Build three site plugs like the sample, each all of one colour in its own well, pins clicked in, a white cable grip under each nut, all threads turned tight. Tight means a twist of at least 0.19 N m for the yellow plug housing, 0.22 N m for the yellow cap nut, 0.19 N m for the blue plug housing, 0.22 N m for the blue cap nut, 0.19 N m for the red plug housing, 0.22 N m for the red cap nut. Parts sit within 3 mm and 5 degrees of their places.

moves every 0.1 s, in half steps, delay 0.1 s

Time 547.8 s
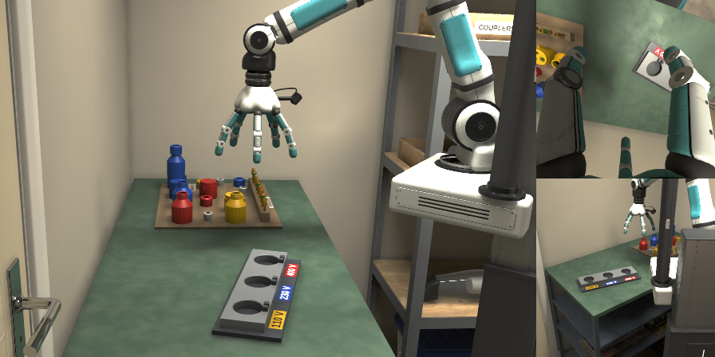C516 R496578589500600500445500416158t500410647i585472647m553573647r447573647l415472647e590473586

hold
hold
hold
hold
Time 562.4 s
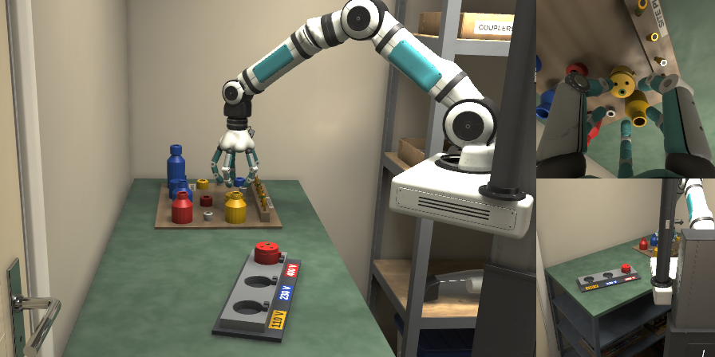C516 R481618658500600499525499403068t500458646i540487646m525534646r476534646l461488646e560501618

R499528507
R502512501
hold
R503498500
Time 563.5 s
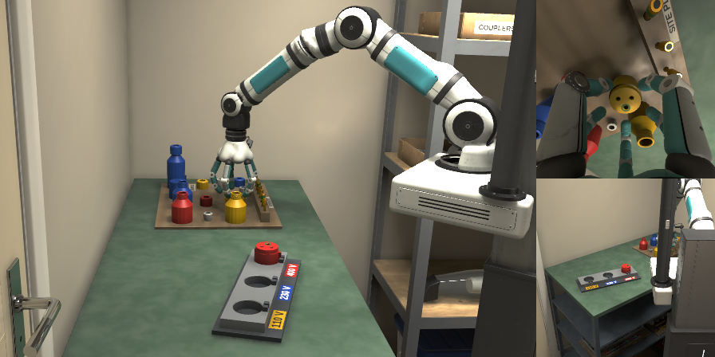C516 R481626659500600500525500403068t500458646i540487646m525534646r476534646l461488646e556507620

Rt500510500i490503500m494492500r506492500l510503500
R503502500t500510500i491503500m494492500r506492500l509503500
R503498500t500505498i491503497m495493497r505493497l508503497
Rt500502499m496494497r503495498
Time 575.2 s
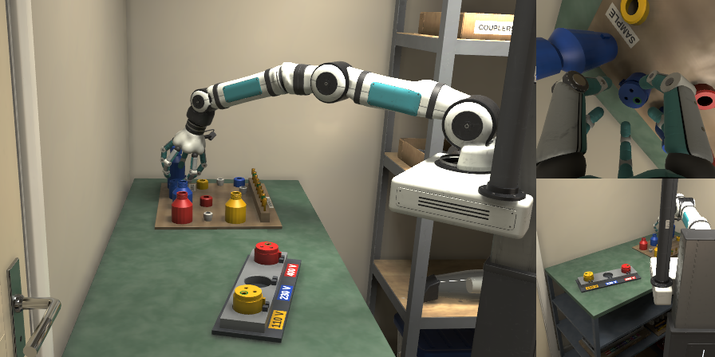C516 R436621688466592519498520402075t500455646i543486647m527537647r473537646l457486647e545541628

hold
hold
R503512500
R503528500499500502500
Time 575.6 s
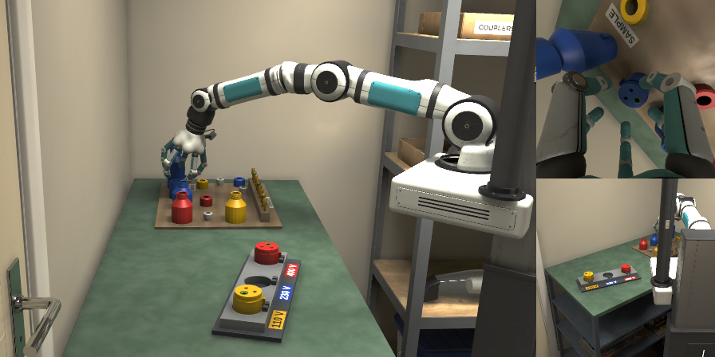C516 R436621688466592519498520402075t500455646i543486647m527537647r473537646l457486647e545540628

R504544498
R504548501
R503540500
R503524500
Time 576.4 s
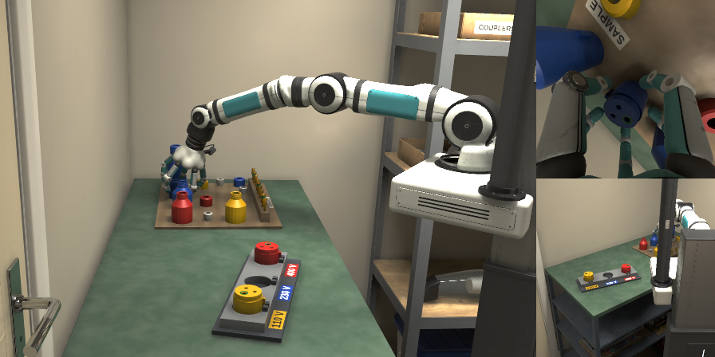C516 R436633688466592519498519402075t500455646i543486647m527537647r473537646l457486647e544548629

hold
Rt500503500i497501500m498497500r502498500l503501500
Rt500506500i493502500m496494500r504495500l507502500
Rt500509500i490503500m494492500r506492500l510503500
Rt500510500i489504500m493491500r506491500l511503500
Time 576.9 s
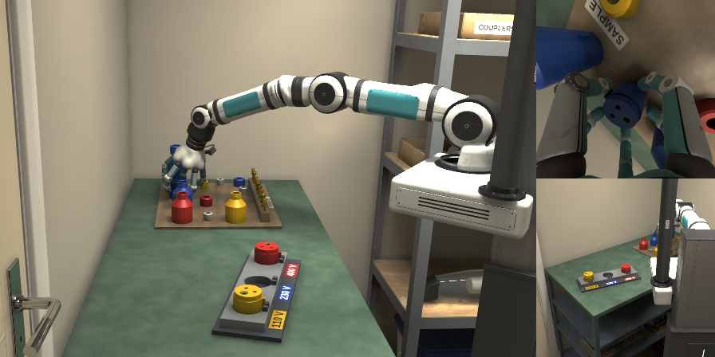C516 R436633688466592519498519402067t500459646i539487647m524534647r476534646l461487647e544548629

Rt500511500i489504500m493491500r507491500l511503500
Rt500503499i494502497m496494497r503496498l507502497
Rt500512494i480506490m488482490r511485491l521507490
Rt500522488i468510481m481472480r518475482l533511480
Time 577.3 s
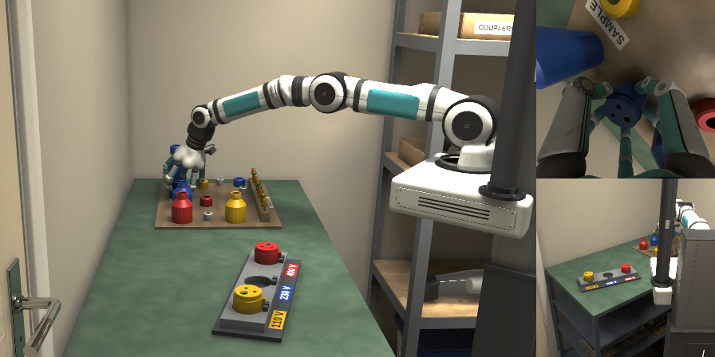C516 R436633688466592519498519402055t500465647i534489647m521530647r480528647l465489647e544548629

Rt500524488i466511480m479470480r519473482l535511479
Rm480471481r518474483
Rl534510482
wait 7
R503480500
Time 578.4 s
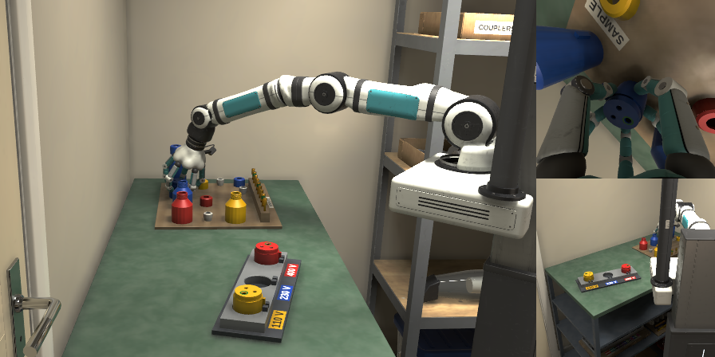C516 R436633688466592519498519402052t500466645i533489646m521528646r481527645l467490646e544548629

R504458498
R510426487502500504500
R517406475502498504500
R524404453502496504500
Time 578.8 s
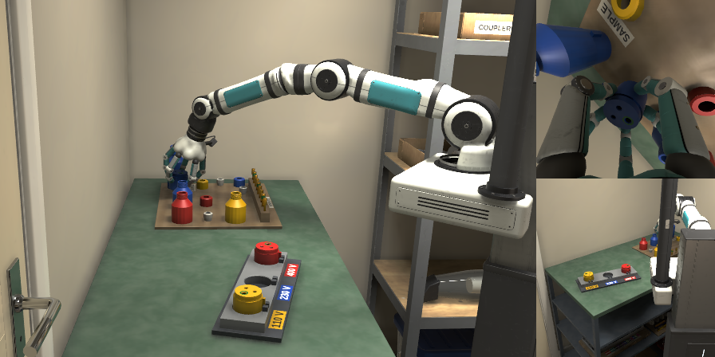C516 R437623686464591519498520402052t500466645i533489646m521528646r481527645l467490646e545539628

R533420434500494503500
R542438413500490503500
R549458397500488500500i467512481r517474484l534509482
R552480386498488499500
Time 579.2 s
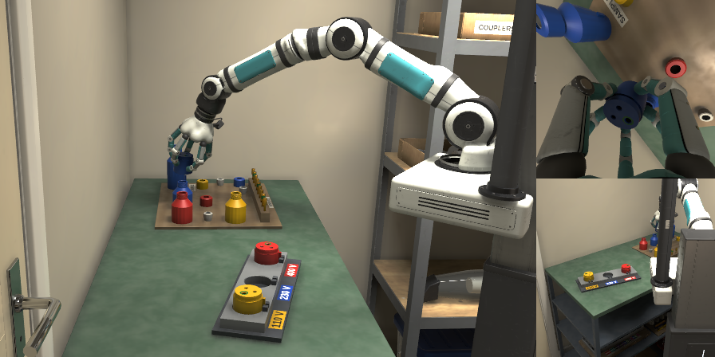C516 R444608671461590518503521402052t500466645i533489646m521528646r481527645l467490646e552513620

R555494383498486499500
R555504383500486497500
R555506383500484497500
R555508383500484500500
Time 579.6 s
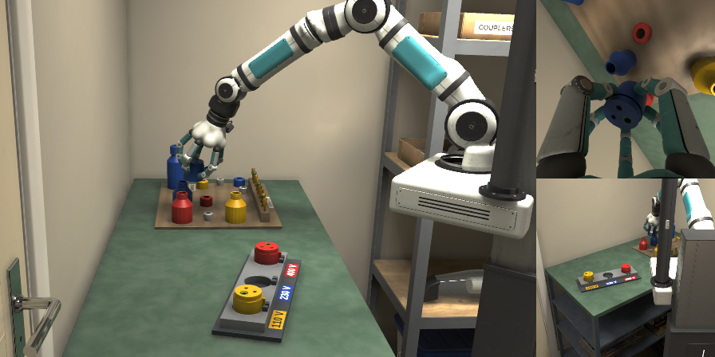C516 R454607645460590515513521403052t500466645i533489646m520528646r481527645l467489646e560497609

R556510384499482502500
R554518385499482502500
R551528388499482502500
R548546398498482499500
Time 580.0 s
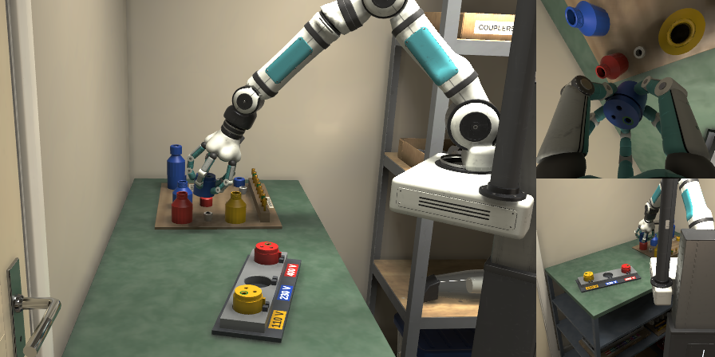C516 R465610620457590509525522406052t500466645i533489646m520528646r481527645l467489646e567488599

R543562412498484496500
R530572435499488494500
R518570461499492494500
R511556483499496494500
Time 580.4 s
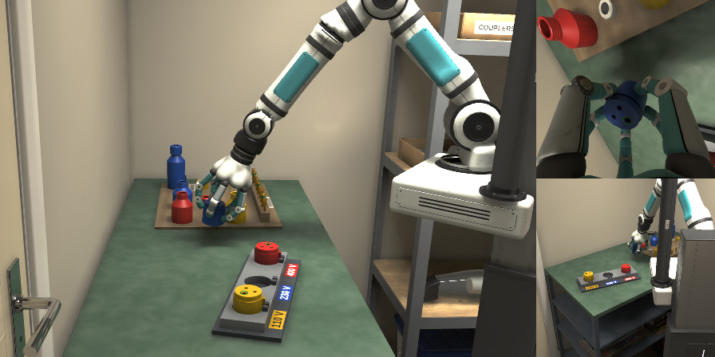C516 R472624603459591505535521409052t500466645i533489646m520528646r481527645l467489646e565489593

R508536493
R504518498498500499500
hold
hold
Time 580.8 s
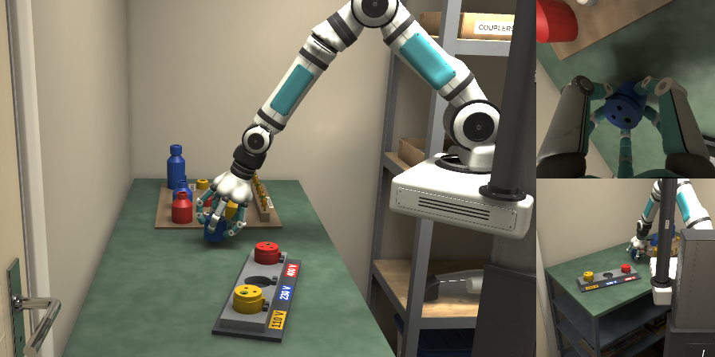C516 R473632601461592504536519409052t500466645i533489646m520528646r481527645l467489646e560493593

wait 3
Ri467512480m481470481r517475485l534508482
R502498501
hold
hold
R502498501
R502506501501500496500
R500514500502500491500
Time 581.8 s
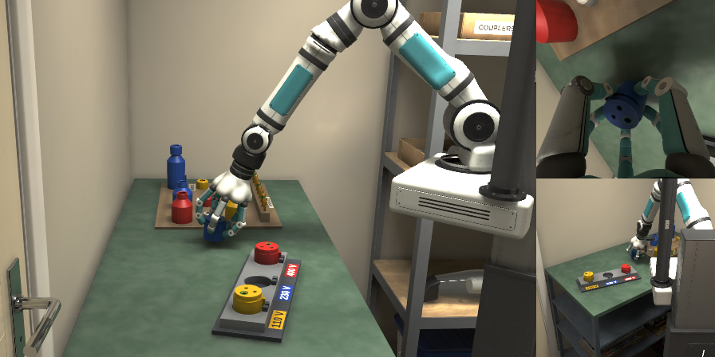C516 R472632602461592504536519409052t500466645i533489646m520528646r481526645l467489646e559493593

R501518498502500491500
R503514500t500518492i474509487m485477487r513481490l526507488
R504508501500498500500t500506498i490503497m495491497r505493498l510502497
Rt500499500i500500501m500500501r500500501l500500501
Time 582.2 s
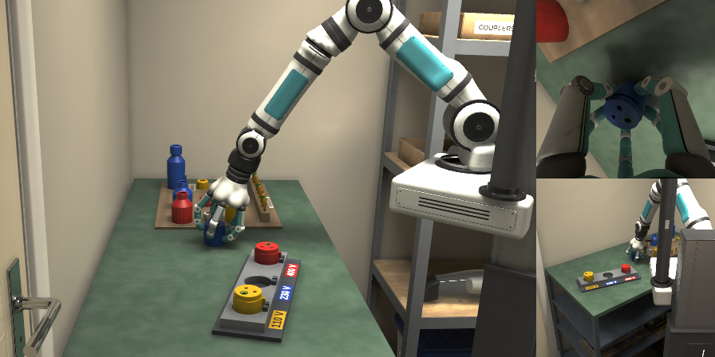C516 R472636601466594505537518409052t500466645i533489646m520528646r481527645l467489646e556496592

R503496502500496500500i501500500m500501500r500501500l500499500
R502498501501496498500m500500499r500500499l500500499
R502498501501498493500t500500499i500500499m500500499r500500499l500500499
R500496500499500484500t500498499i502500499m501502499r499502499l498500499
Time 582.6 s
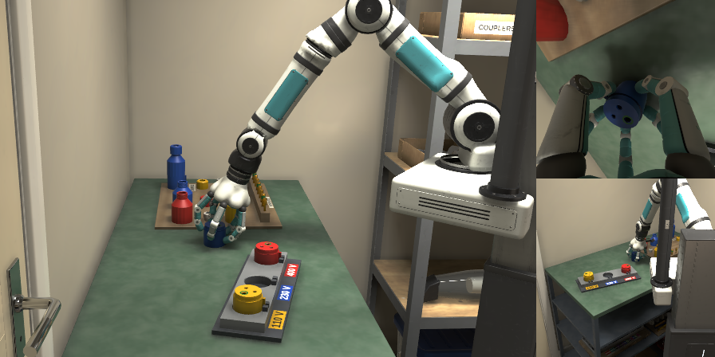C516 R472636602466594504539518410056t500464646i535488647m522530647r480528646l464488646e556496593

R499492502497500478500t500493500i507498499m505506500r495507500l494498500
R499490502497500475500t500492501i507498500r494508501l494498500
R499490502496500472500t500495501r496506501
R497490500496500472500t500498501l498499501
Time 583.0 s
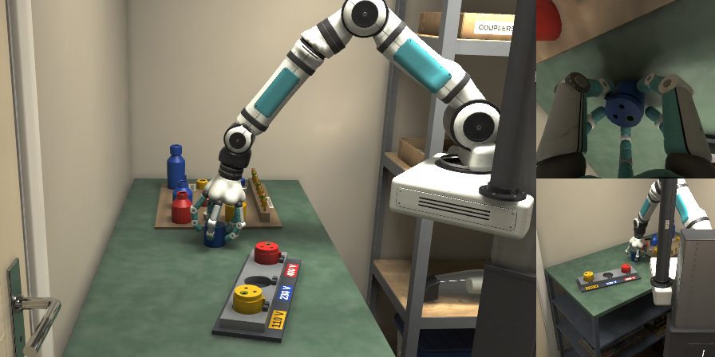C516 R472635602480598502542511410068t500458646i540487646m525534646r476533645l460487646e554499593

R498492499497500475500
R500494500497500480500
R502496501499500489500
Rr499500501
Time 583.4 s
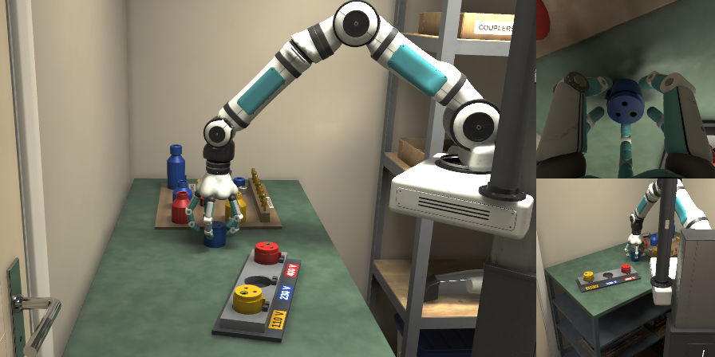C516 R472634601498600500543501410073t500456647i542486646m526536646r474536646l458486647e550504594

hold
hold
R502496501t500503500i497501500m498498500r502498500l503501500
R500496503500498500500t500507500i494502501m496495501r504495500l507502500
Rt500510500i491503501m494493501r506492500l510503500
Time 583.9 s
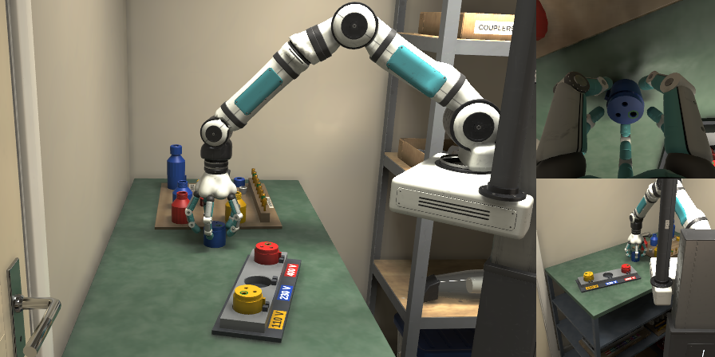C516 R472634602500600500543500410072t500456647i542486646m526536646r474536647l458486647e550505594

Rt500511500i490503500m494491500r507491500l511504500
Ri489503500m493490500r507491500l510504500
Rt500501500i497501500m499499500r501498500l502501500
Rt500510496i486505494m491488494r508488494l513504494
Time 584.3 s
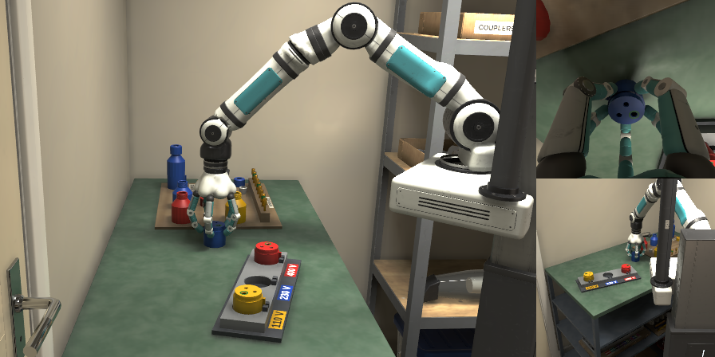C516 R472633602500600500543500410054t500466647i533489648m521529648r479529648l468489648e550505594

Rt500520490i473509485m483477485r517477485l527509485
Rt500527485i464512477m478469477r523469477l536512477
Rm478470478r522470478l535512478
R504494501t500526487i466512479m479470479
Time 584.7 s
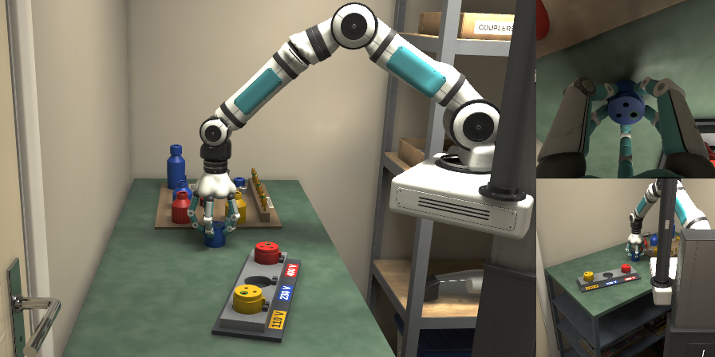C516 R472634602500600500543500410050t500468646i531489646m520528646r480527646l469490646e550505594

R503482500502504501500t500525487
R505464496502514501500
R512440479500534500500
R519426462500554500500
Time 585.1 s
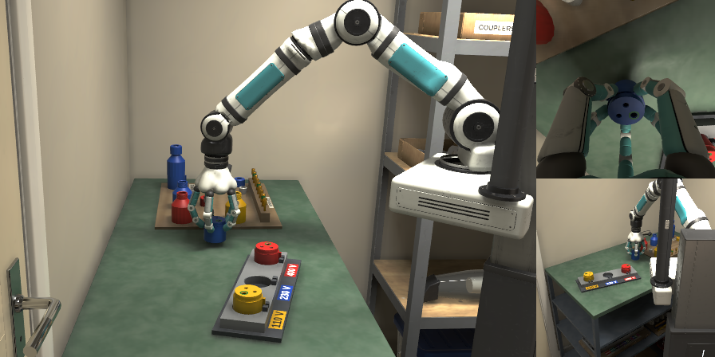C516 R472629601500600500537500407050t500468646i531490646m520528646r480527646l469490646e551503593

R526434450500568500500
R530452442500574500500
R528470441498576499500
R527480442497576500500
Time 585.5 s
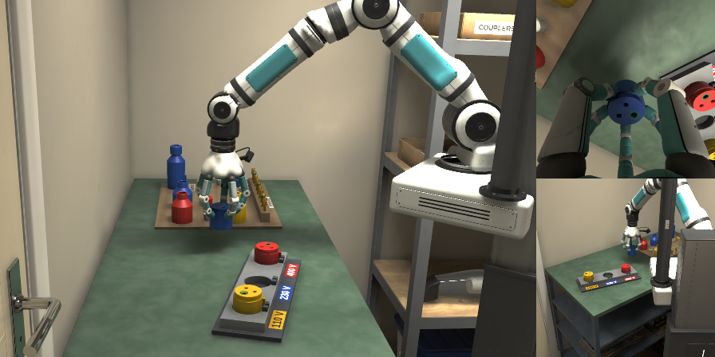C516 R477617590500600501488501401050t500468646i531490646m520528646r480527646l469490646e559494588

R530486442500578500500
R530488438500578500500
R533490432500576500500
R535494428498576499500
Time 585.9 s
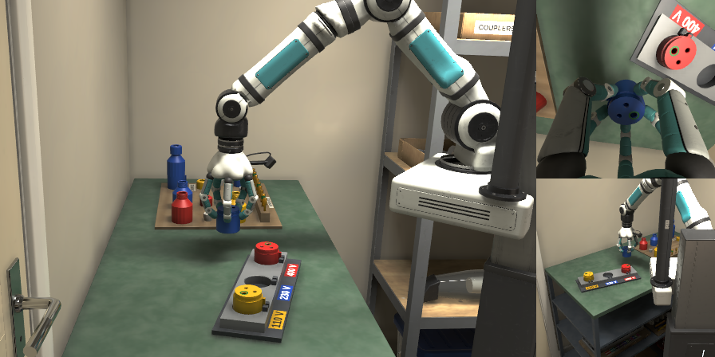C516 R482614577500600500436500423050t500468646i531490646m520528646r480527646l469490646e563490583

R537496425497576500500
R537498425499578502500
R536500427500578500500
R534500430500576500500
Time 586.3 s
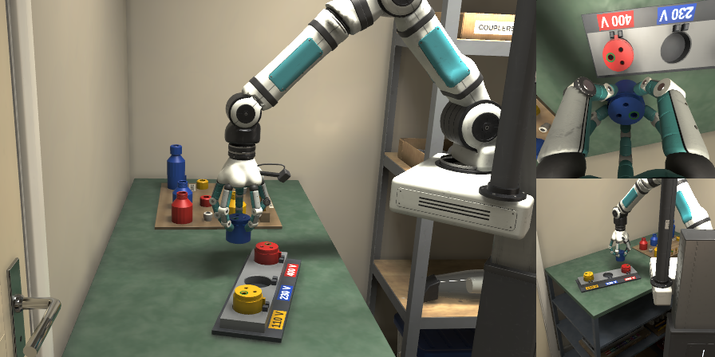C516 R489614560499600500405500469050t500468646i531490646m520528646r480527646l469490646e567487576

R533502434498576499500
R532504436497576500500
R530508438499572502500
R529512439500564500500
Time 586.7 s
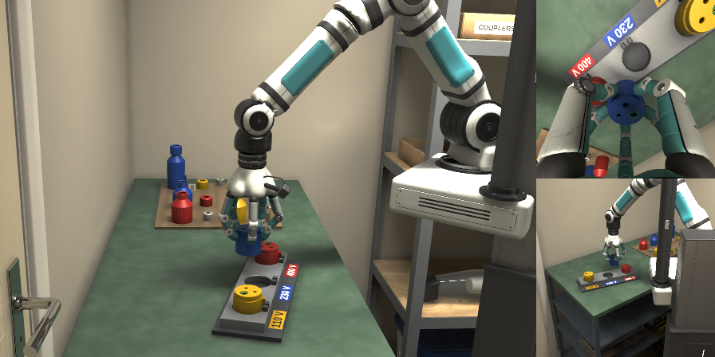C516 R496615546500600500403499524050t500468646i531490646m520528646r480527646l469490646e570486570

R528520444498548499500
R526526450497532500500
R517526468499520502500
R508520486500512500500
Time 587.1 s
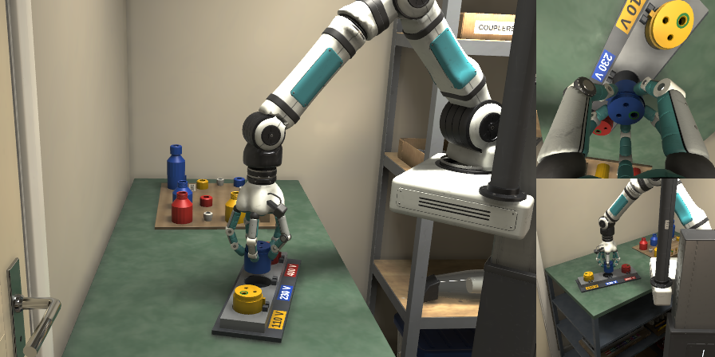C516 R501620534500600500415500553050t500468646i531490646m520528646r480527646l469490646e570487565

R504510498500506500500
hold
hold
hold
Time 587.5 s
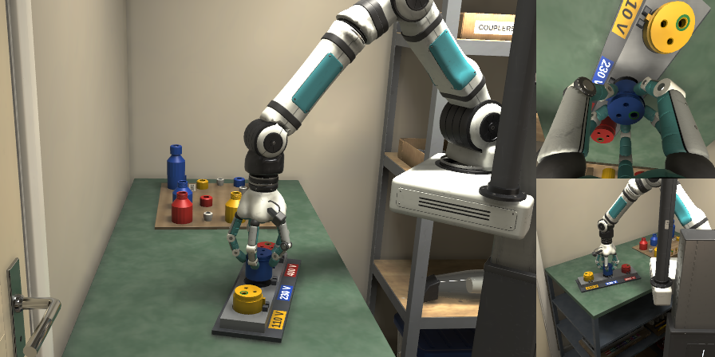C516 R501623533500600500418499557050t500468646i531490646m520528646r480527646l469490646e569489563

hold
R502500501
R502504501497502500500
R502508501497504500500
R503510500
R503510500
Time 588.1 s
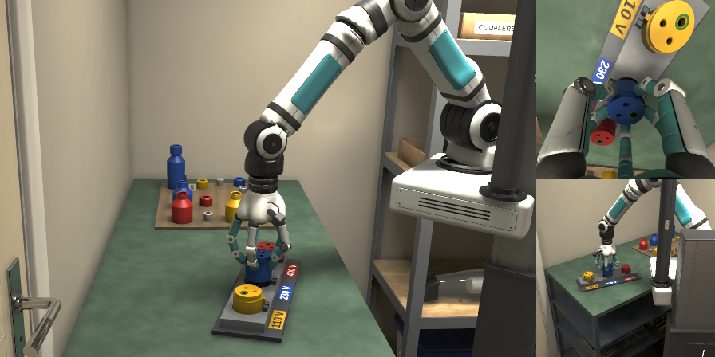C516 R501624533499600499418500558050t500468646i531490646m520528646r480527646l469490646e568489563

R503510500
R502510501
R502508501
R502508501
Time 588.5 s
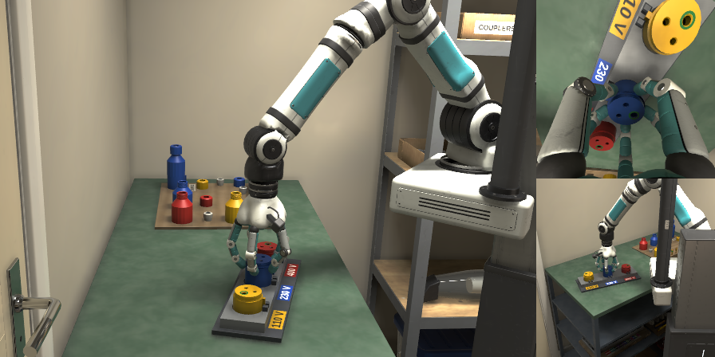C516 R501626533500600499419500558050t500468646i531490646m520528646r480527646l469490646e567491562

R503512500
R503512500
R503510500m480469479l534512479
R503510500
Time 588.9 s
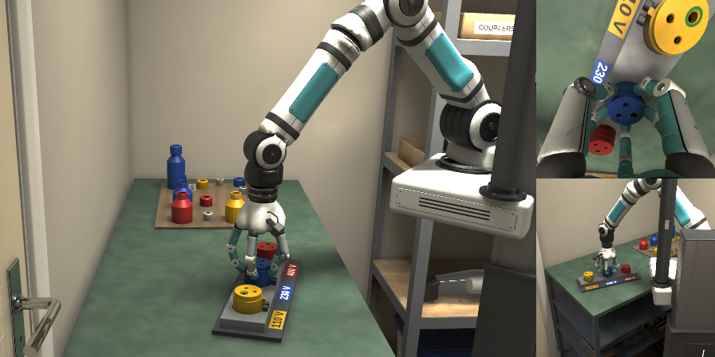C516 R501629533500600499419500558050t500468646i531490646m519528646r480527646l469490646e566492562

R503506500
hold
hold
R502498501t500520491i472510485m483474485r518475484l528510485
Rt500508497i488504496m493489496r507489496l512504496
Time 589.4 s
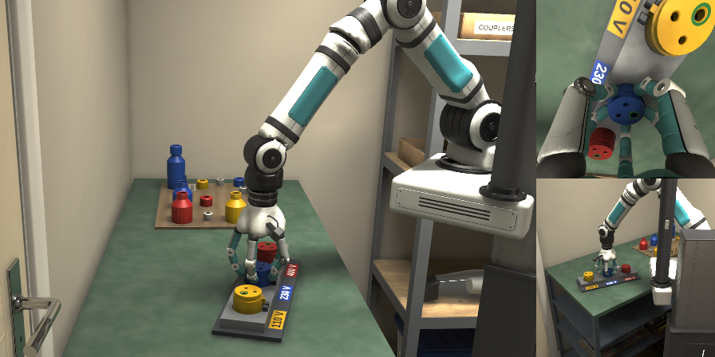C516 R501631533500600499419500558050t500468646i531490646m520528646r480527646l469490646e565493561

Rt500499500i500500501m500500501r500500501l500500501
R503496500i500500499m500501500r500501500l499500500
Ri500500499
Rt500500499i500500499m500500499r500500499l500500499
Rt500498499i502500499m501501499r499501499l499499499
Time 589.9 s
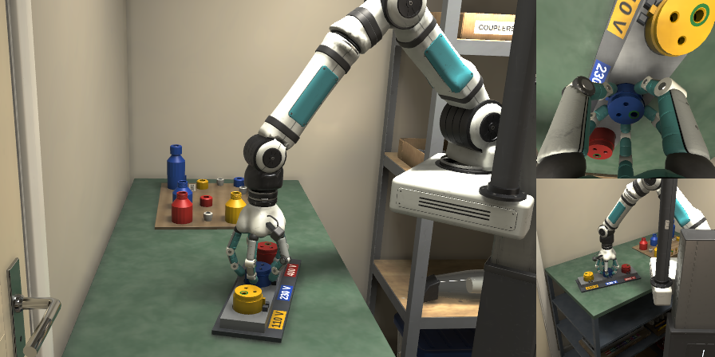C516 R501631533499600499419500558055t500466646i533489647m521530647r479530647l467489647e565493562

Rt500494500i506498500m504504499r497504499l494498499
Rt500494501l493498500
Ri504499500m502502500r498503500l496499500
Rr499501500
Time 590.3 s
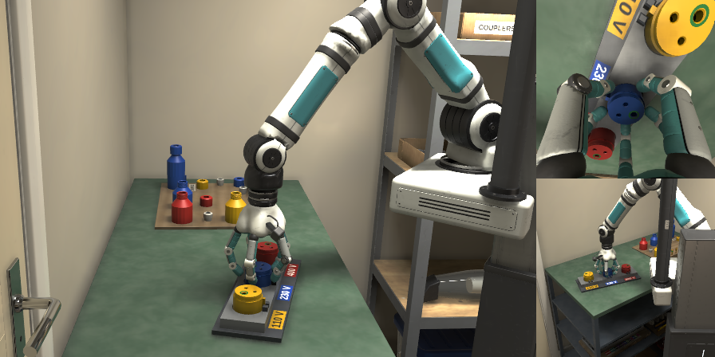C516 R501631533499600499419500558065t500460646i538487646m524533646r476533646l461487646e565493562

hold
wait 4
R502486501
R502474501
R503460502
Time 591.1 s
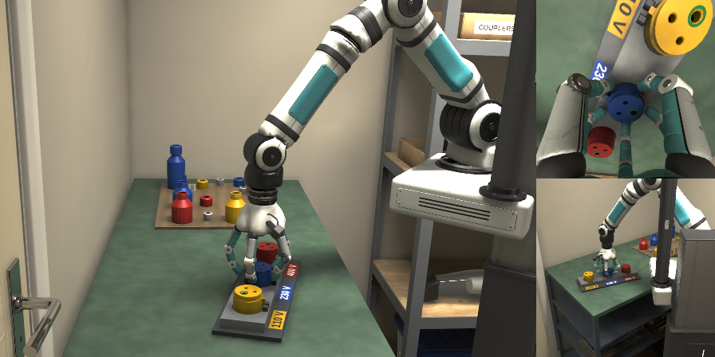C516 R501629533499600499419500558066t500460647i539487646m524533646r476533646l461487646e565492562

R504456501
R503462500
R502476501
R502488501
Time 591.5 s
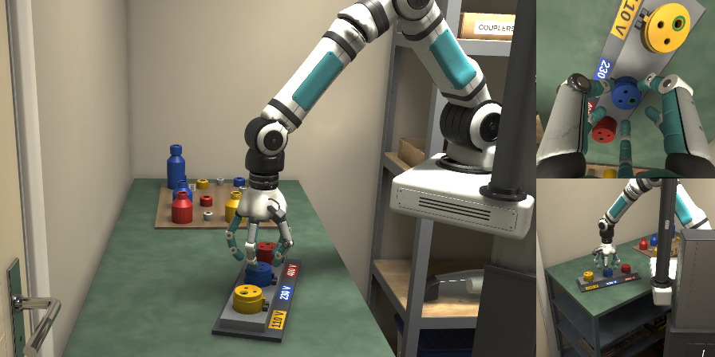C516 R501621533499600499419500558066t500460647i539487646m524533646r476533646l461487646e569488563

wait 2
Rl500500501
Rt500493502i511496503m504505502r496506502l489496503
Rt500477504i534489503m513518504r487518504l466489503
Rt500465503i551483496m521528503r480528503l447483495
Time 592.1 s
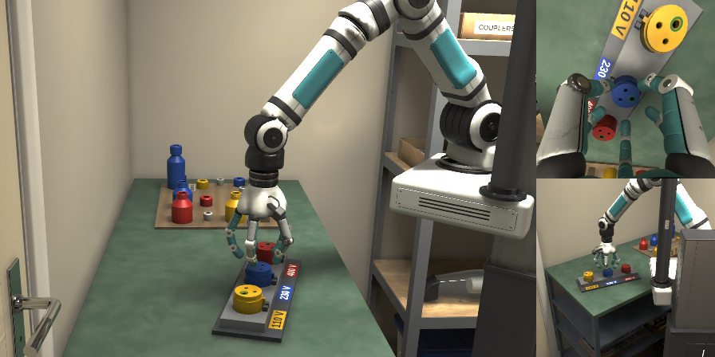C516 R501621533499600499419500558068t500458647i541487647m525534647r475534647l459487648e570488564

Rt500461498i554482486m522530499r476533498l446483485
Ri542487481m517524496l463488484
Rt500485496
Ri511497491l490497493
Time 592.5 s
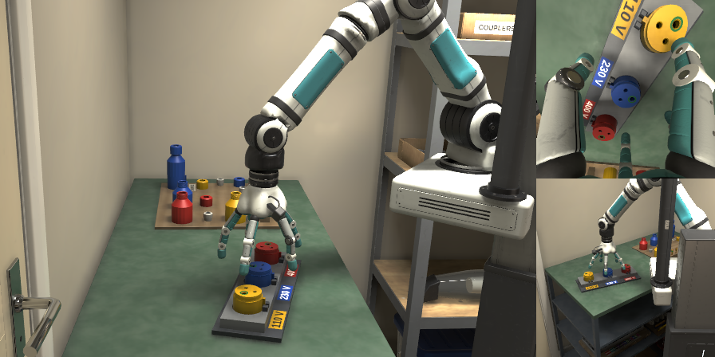C516 R501621533500600499419500558151t500415648i601467639m548567649r451568648l401468639e570488564

Ri505498495l492497494
Rl493498495
R502494504
R502486514
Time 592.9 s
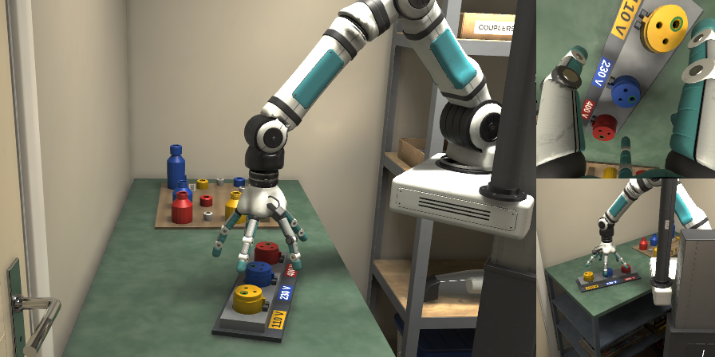C516 R501621533500600499419500558158t500410646i612464630m552573647r448572647l388464630e570488564

R503478532500498500500
R503474565500494500500
R502478595500492500500t500504500m499498500r501498500
R503482614500488500500t500507500m497495500r503495500
